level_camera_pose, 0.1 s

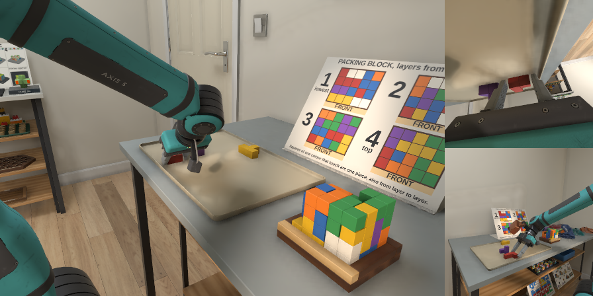R -123 298 722, -37 71 60, -85 0 -52, 51. Camera 321, 0 35 94, 100 0 0
R469575431463571560415500448051

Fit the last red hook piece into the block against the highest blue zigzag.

R469575430463571560415500448011
